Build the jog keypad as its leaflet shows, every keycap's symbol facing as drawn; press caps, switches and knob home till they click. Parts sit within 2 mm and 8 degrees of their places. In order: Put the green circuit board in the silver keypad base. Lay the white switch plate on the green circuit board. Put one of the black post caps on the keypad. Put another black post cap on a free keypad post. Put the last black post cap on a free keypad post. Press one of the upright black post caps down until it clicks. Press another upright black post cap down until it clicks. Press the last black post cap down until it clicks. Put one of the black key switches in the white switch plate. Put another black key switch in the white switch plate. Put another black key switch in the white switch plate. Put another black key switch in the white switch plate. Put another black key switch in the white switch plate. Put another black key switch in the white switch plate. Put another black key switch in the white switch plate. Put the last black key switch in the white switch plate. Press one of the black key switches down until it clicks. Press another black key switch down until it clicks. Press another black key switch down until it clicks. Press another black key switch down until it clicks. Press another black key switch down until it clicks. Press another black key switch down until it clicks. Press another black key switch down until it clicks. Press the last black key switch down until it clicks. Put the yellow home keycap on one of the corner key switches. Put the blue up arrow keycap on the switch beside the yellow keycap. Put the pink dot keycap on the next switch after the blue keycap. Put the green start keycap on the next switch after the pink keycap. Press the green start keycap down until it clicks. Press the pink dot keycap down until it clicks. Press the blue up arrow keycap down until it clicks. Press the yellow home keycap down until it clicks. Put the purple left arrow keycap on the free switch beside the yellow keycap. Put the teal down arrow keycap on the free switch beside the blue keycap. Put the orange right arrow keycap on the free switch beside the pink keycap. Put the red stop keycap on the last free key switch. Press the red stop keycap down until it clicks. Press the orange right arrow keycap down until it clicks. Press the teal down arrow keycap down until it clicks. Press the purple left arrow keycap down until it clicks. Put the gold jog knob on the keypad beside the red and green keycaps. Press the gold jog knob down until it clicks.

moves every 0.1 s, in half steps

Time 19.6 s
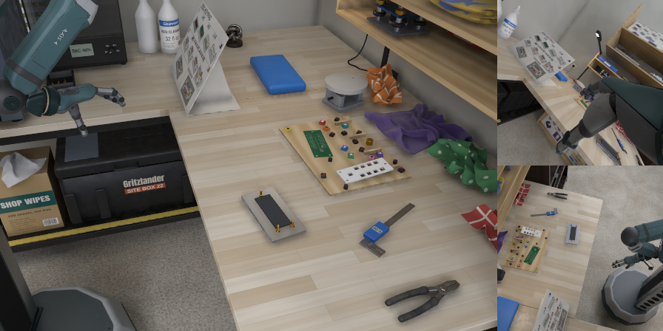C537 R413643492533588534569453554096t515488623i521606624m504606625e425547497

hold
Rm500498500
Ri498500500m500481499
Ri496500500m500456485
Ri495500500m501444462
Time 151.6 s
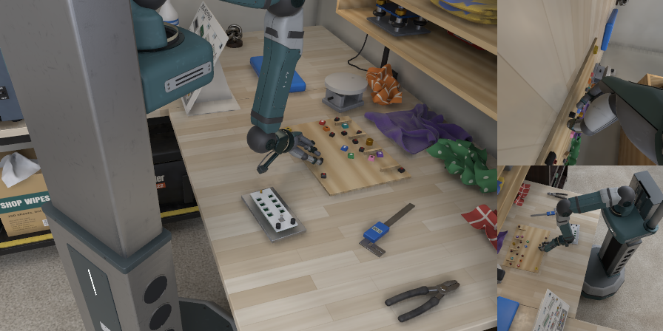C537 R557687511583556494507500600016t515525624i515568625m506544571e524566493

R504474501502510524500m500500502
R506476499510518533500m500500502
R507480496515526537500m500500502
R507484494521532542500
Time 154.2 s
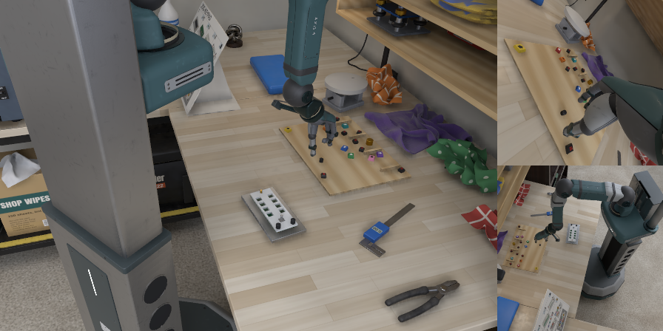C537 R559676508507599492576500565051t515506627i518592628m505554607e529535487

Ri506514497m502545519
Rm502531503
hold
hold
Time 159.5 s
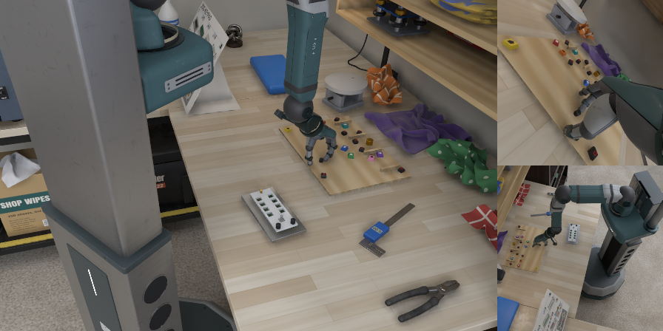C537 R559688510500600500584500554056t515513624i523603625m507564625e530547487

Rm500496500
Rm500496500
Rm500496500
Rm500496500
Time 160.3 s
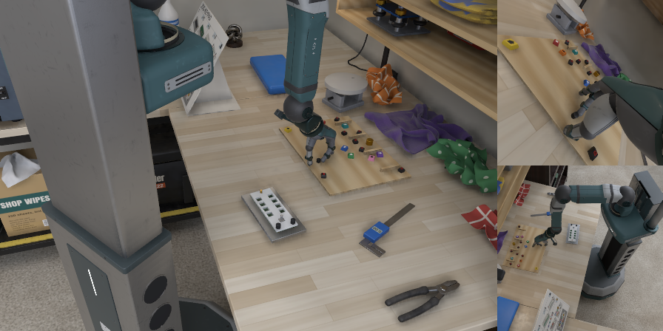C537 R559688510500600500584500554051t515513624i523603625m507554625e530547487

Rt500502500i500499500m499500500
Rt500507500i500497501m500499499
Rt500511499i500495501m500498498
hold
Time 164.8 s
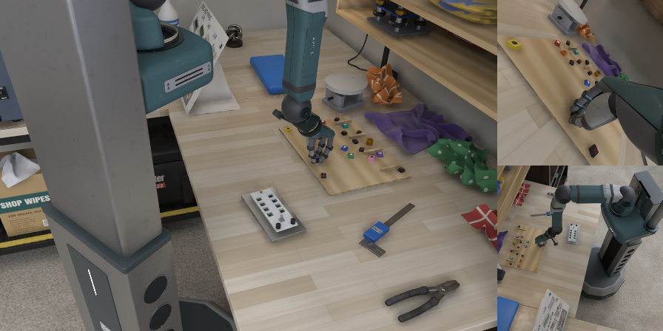C537 R557687510500600500584500555005t515533625i524553626m507554626e530547488

Rt501511496i499497498m499497497
Ri499497499
hold
R500500500t501509498
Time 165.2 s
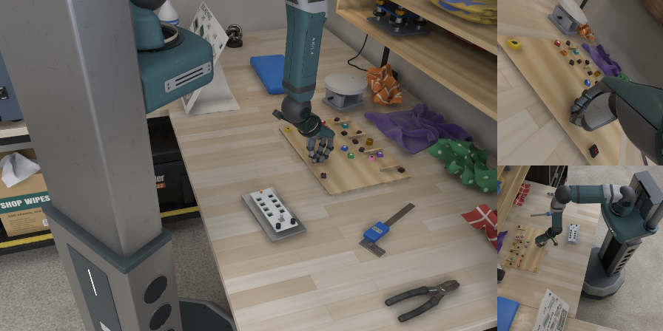C537 R557688510500600500584500555003t515535624i524553625m506554625e530547488

R500496500m500496499
R500492500
R500482498
R497468495
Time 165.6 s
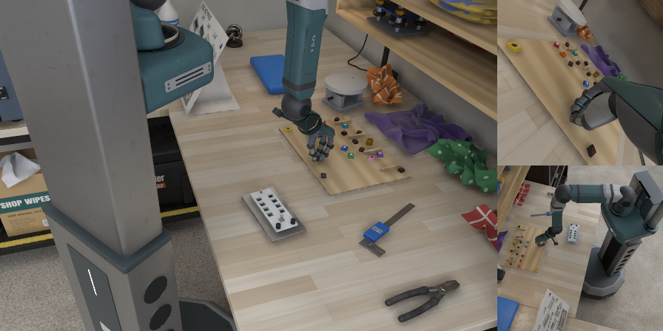C537 R557685510500600500584500555003t515536624i524554626m506554625e530545488

R486458483i499495498
R462458464500502500500
R441466443500504500500
R427482429500506500500
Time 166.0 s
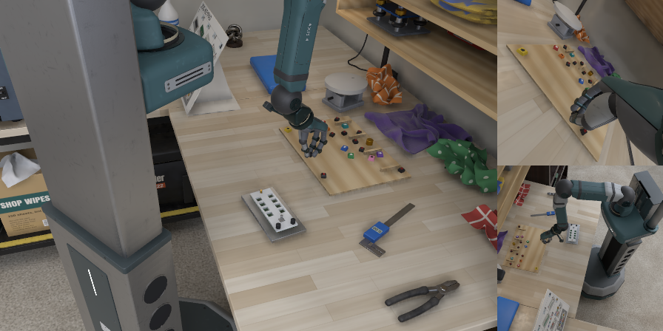C537 R549677502500600500585500553003t515536624i524554625m506554625e530537486

R422494424500506500500
R419500423500508502500
R421502423499508502500
R421502423498508500500
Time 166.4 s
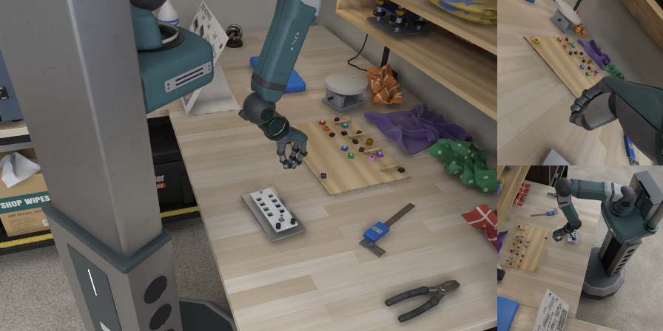C537 R532677486500600500588500548003t515536624i524554625m506554625e532539483

R422502424500510500500
R424504424500512500500
R434510434500512500500
R454516454500508500500
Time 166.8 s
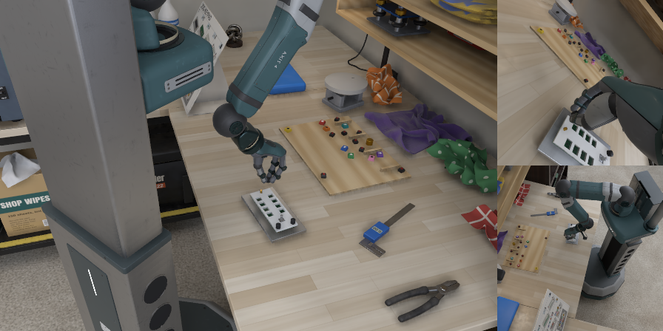C537 R519677474500600500591500542003t515536624i524554625m506554625e536549477

R473520474
R486514487498502500500
R494508491
Rt500508497
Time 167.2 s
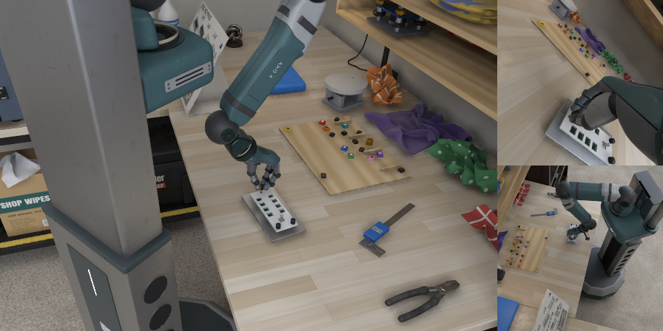C537 R515680470500600500592500540003t515536624i524554625m506554625e536554475

hold
hold
R500502502
R500506502
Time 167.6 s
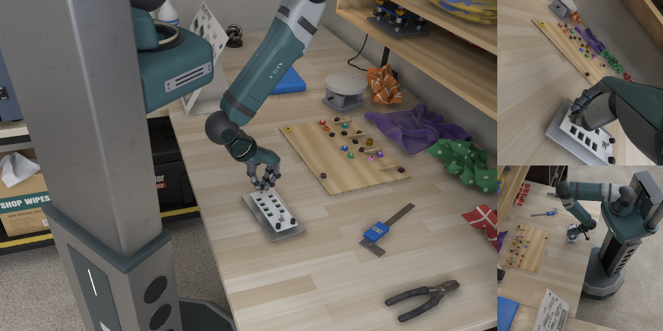C537 R515681470500600500592500540003t515535624i524553625m506554625e536555475

R500508502
R500508500
R500508500
R500508500
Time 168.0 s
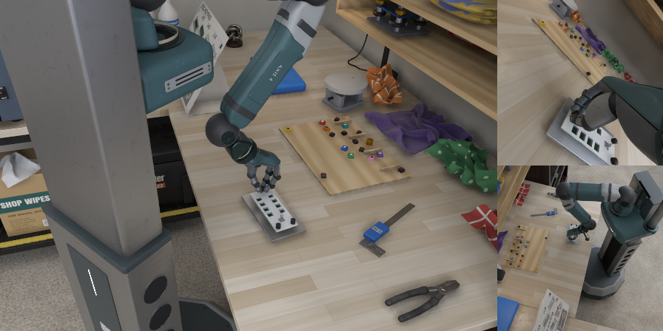C537 R515682470500600500592500540003t514536624i524553625m506554625e536556475

R500508500
hold
hold
hold
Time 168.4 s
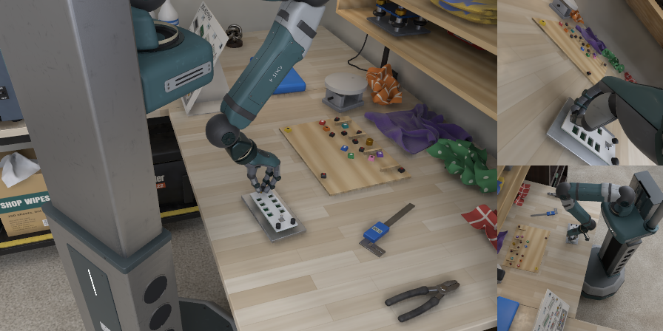C537 R515682470500600500592500540003t514536624i524553625m506554625e536556475

R500496500
R500490500
R500492502
R502496501t501507498m500495497
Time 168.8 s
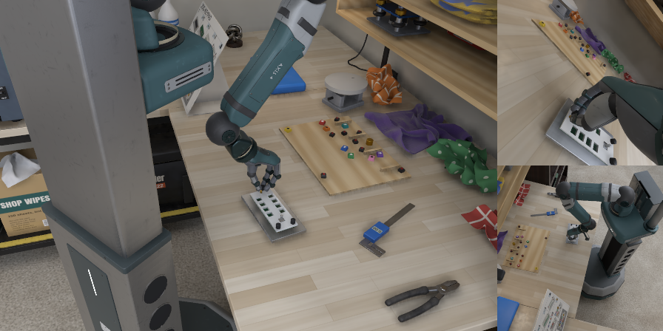C537 R515681470500600500592500540003t514536624i524553625m506554625e536555475

R502502501
R502506501
R500508500
R500508500
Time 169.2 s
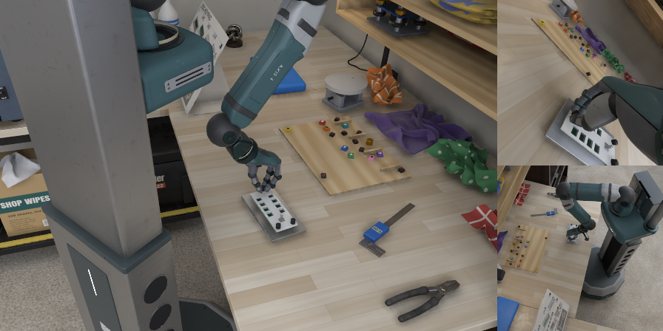C537 R516682470500600500592500540003t515535624i524553625m506553625e536556475

R500506500
R500506500
hold
hold
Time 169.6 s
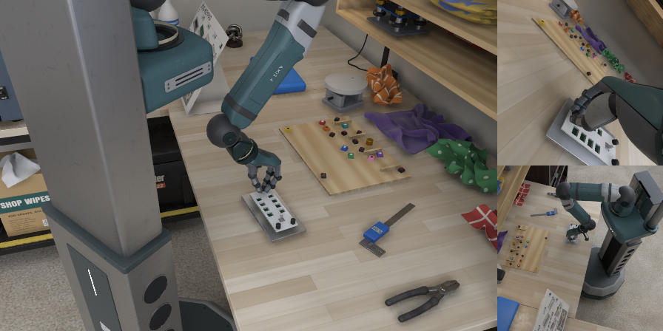C537 R516683470500600500592500540003t515535624i524553625m506553624e536556475

hold
R500496500
R498488500
R495490497
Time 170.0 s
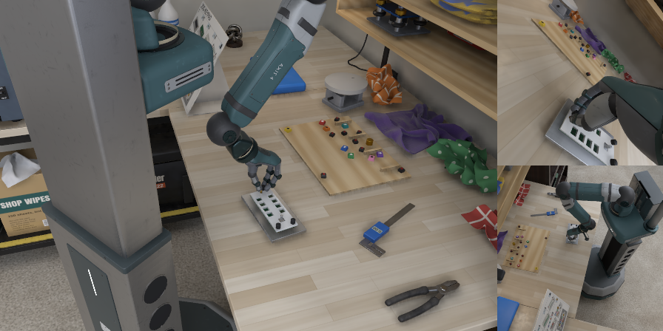C537 R516681470500600500592500540003t515535624i524553625m506553624e536555475

R493496496
R493504498
R498508500
R500508500
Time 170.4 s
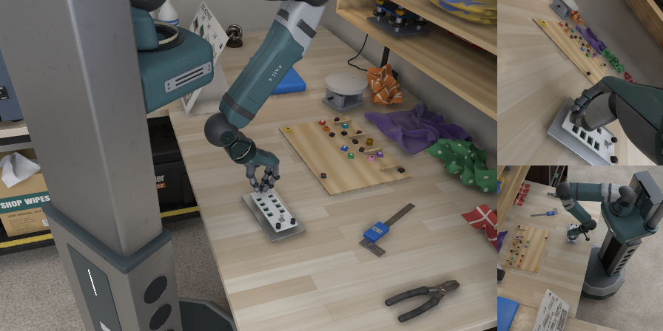C537 R515682470500600500592500540003t515535624i524553625m506553624e536556475

R500506500
R500504500
R500504500
hold
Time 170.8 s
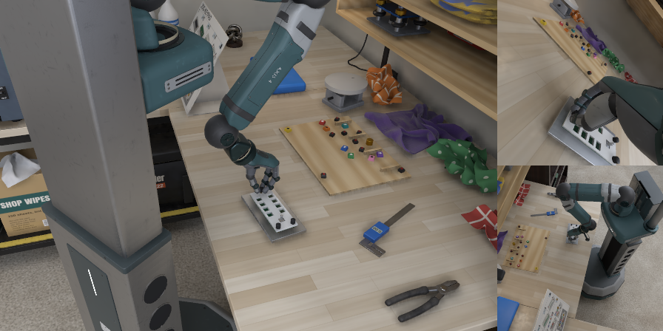C537 R515683470500600500592500540003t515535624i524553625m506553624e536557475

hold
hold
Rt500504499i499498499m500498499
Rt500499500i500499500m500499500
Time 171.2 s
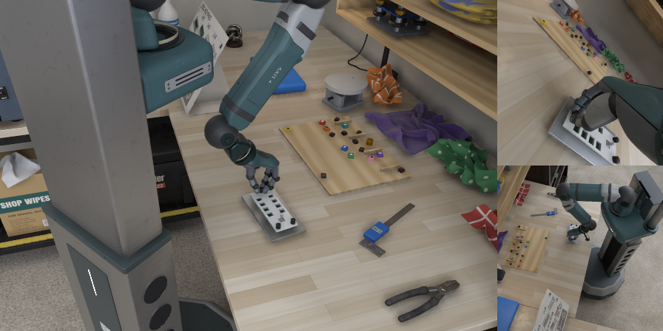C537 R515683470500600500592500540003t515535624i524554625m506553624e536557475

Rt500498500i500502500m500502500
Rt500496500i500504500m500505500
Rt500491500i501512500m500513500
Rt500491500i501514500m500514500
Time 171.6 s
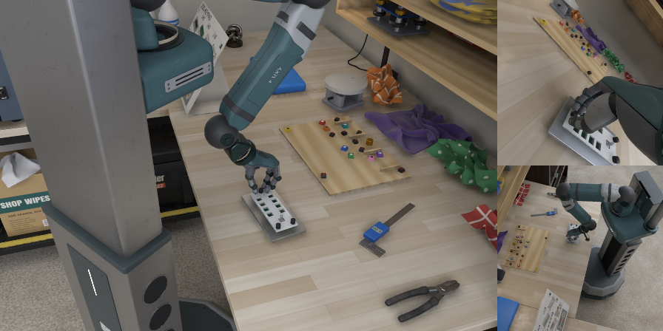C537 R515683470500600500592500540017t515529624i524561625m506561625e536557475

Rt500496500i500509500m500509500
Ri499503500m500503501
R500494500
R500484500
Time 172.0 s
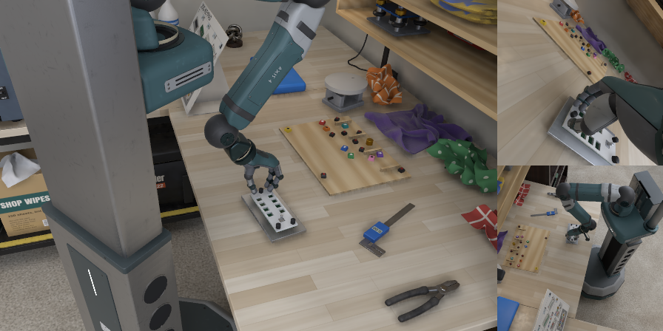C537 R515682470500600500592500540025t515527624i524567625m506567625e536557475

R501474494500504500500
R501466479500510500500
R502472475500512500500
R502484485
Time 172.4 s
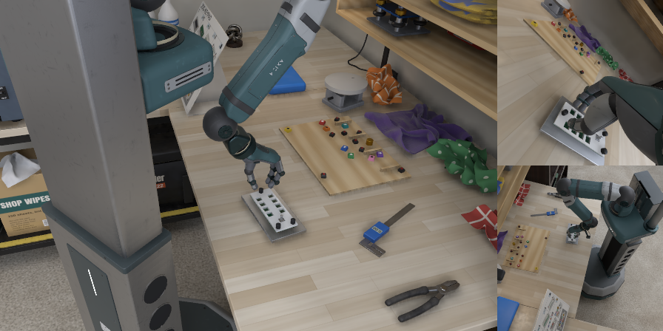C537 R515676466500600500594500535025t515527624i524567625m506567626e538552471

hold
hold
hold
Rt500499501i500502501m500499499
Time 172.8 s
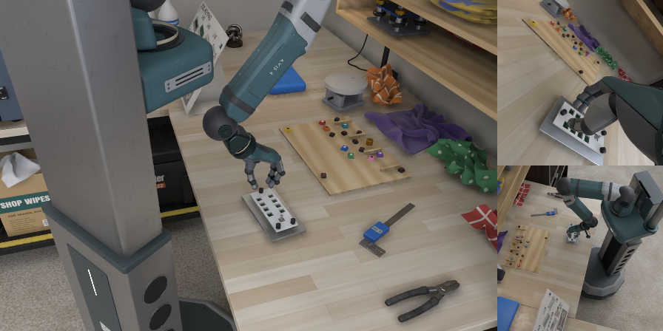C537 R515676466500600500594500535025t515527624i524567625m506567626e538552471

Rt500491502i499511502m499492494
Rt500477502i497524502m499481477
Rt501468500i496532499m499479462
Rt500470497i495528496m499485461
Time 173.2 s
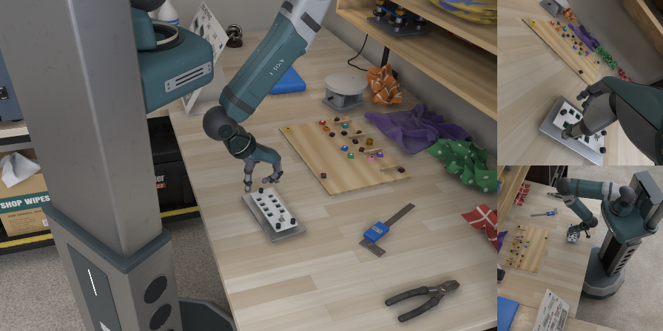C537 R515676466500600500594500535054t515501626i521594627m504546596e538552471

Ri496517496m500494474
Rt500491498i495507498m501500487
Rm501501493
hold
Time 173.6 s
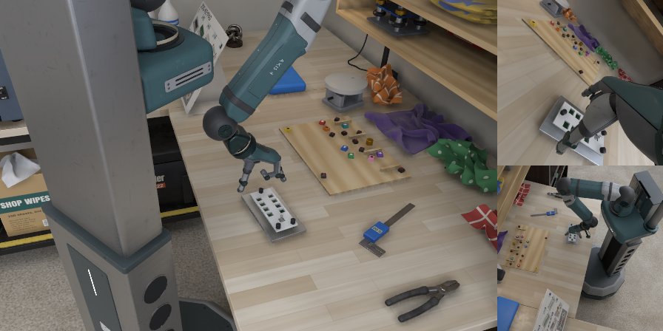C537 R515676466500600500594500535071t515488623i516605624m506544575e538552471

hold
Rt500505501i499494501
Rt500509501i500494501
hold
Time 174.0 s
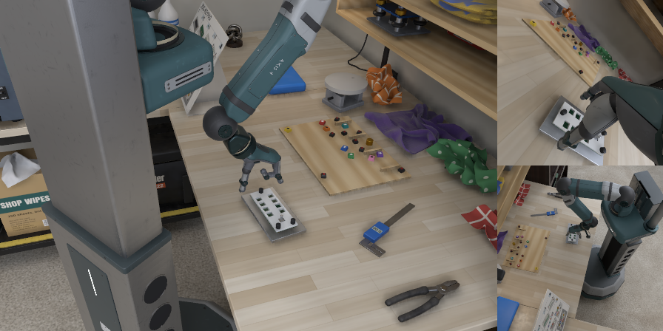C537 R515676466500600500594500535060t515494624i515595627m506544574e538552471

Rt500506500i500500499
Rt500506500
Rt500506500
Rt500506500i500504498
Rt500506500i500504498
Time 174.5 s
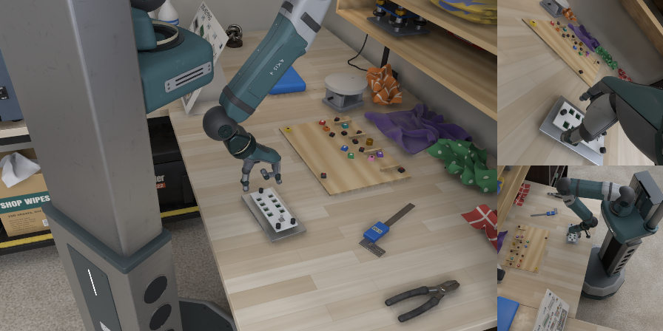C537 R515676466500600500594500535051t515502624i515593627m506544574e538552471

Rt500506500i500509498
Rt500506500
Rt500505500
Rt500505500
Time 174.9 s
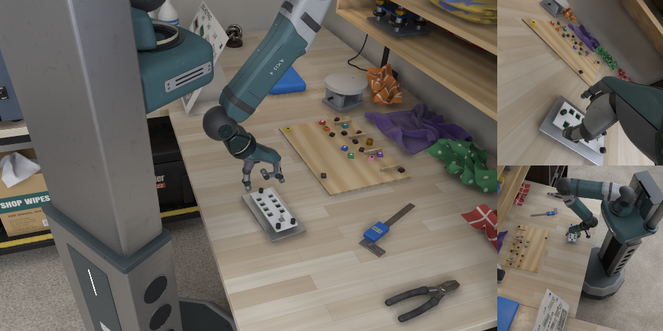C537 R515676466500600500594500535048t515509624i515601625m506544574e538552471

Rt500505500
Rt500504500
Rt500503500
Rt500503500
hold
Rt500502500
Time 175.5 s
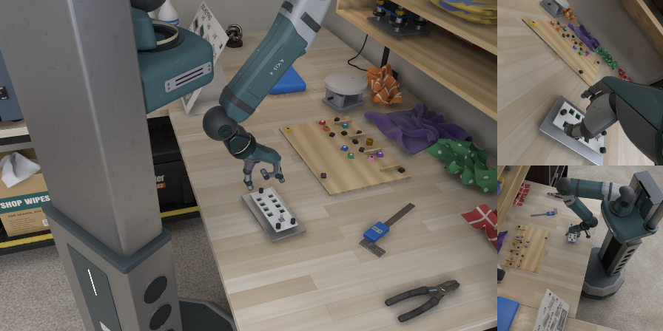C537 R515676466500600500594500535042t515515624i515601625m506544574e538552471

Rt500501500i500497501
Rt500511499i500486503m500500498
Rt500502500i500497500m500499500
Rt500501500i500500499
Rt500499501i500504498m500500501
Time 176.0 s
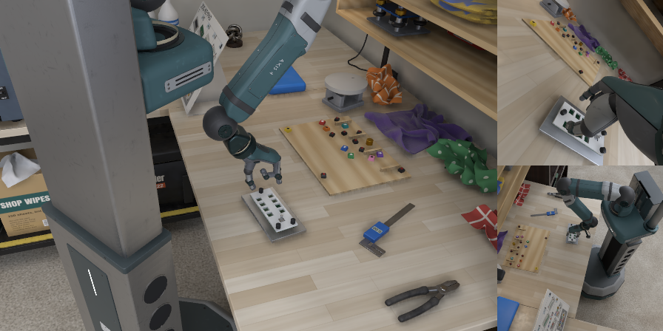C537 R515676466500600500594500535034t515520624i515595626m506543574e538552471

Ri500499499
Rt500501500i500496500
Rt500502500i500495500
Rt500502500i500495500
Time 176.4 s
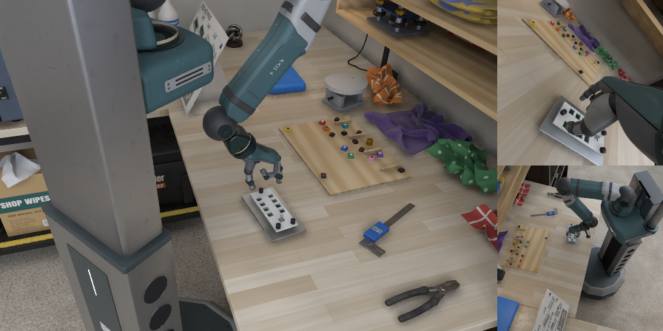C537 R515676466500600500594500535033t515520624i515592626m506544574e538552471

Ri500496500
Rt500502500i500496500
Rt500502500i500495500
Rt500503500
Rt500503500i500496500
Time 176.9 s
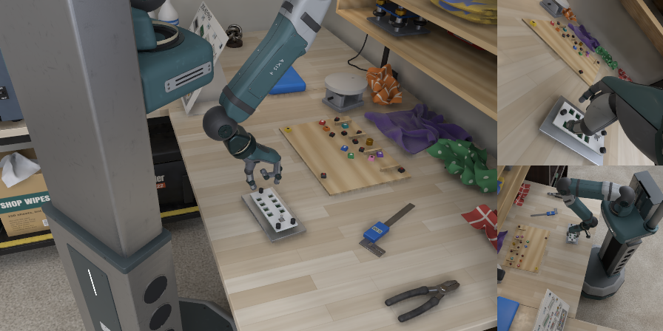C537 R515676466500600500594500535026t515523625i515585626m506544574e538552471

Rt500503500i500495500
Rt500503500
Rt500504500i500495500
Rt500504500i500495500
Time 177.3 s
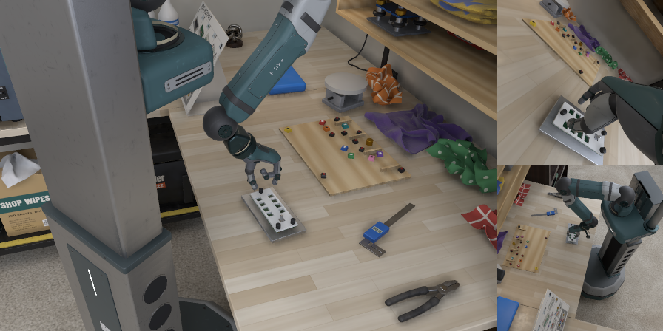C537 R515676466500600500594500535020t515527625i515580626m506544574e538552471

Rt500504500i500495500
Rt500504500i500495500
Rt500504500i500495500
Rt500504500i500495500
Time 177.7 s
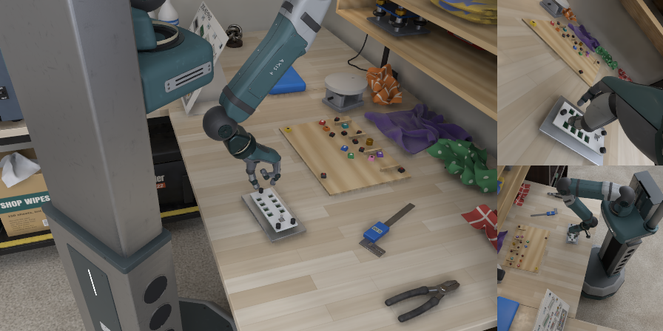C537 R515676466500600500594500535013t515531625i515574626m506544574e538552471

Rt500504500i500495500
Rt500504500i500495500
Rt500504500i500494500
Ri500494500
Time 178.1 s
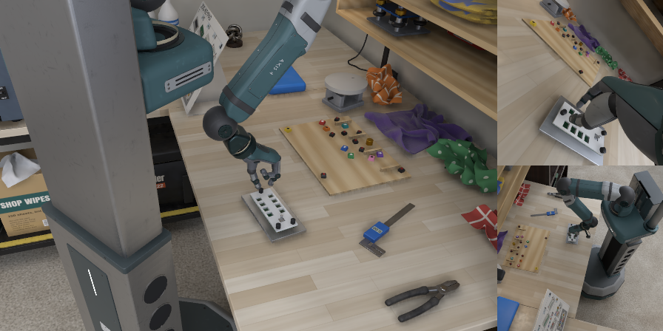C537 R515676466500600500594500535005t516536625i516569626m506544574e538552471

Rt500502500i500494500
Ri500494500
Ri500494500
Ri500494500
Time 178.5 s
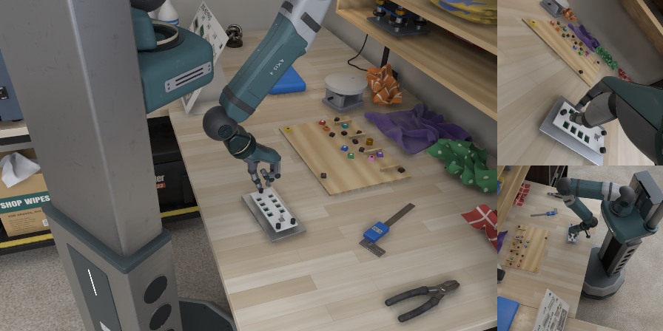C537 R515676466500600500594500535000t516538625i516561626m506544574e538552471

Rt499502499i500495499
Rt501513495i502487495m500500498
R500508508500498500500t499500500i500497500m500499500
R501522520500492500500m500500501
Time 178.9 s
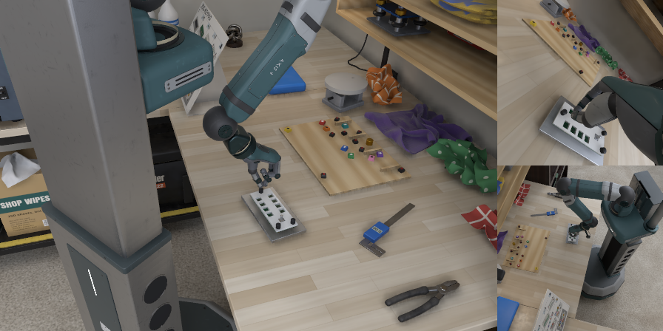C537 R515677467500600500594500535000t516542623i516554624m506544573e538552471

R502528524500490500500t500496501m500500501
R499524515
R501516506
R500512500
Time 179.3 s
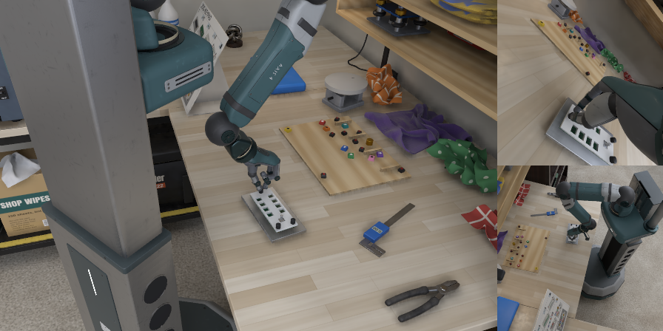C537 R515681470500600500592500539000t515539624i516555626m506544574e536555475

R500514500
R500516502
R502516501
Rt501498501
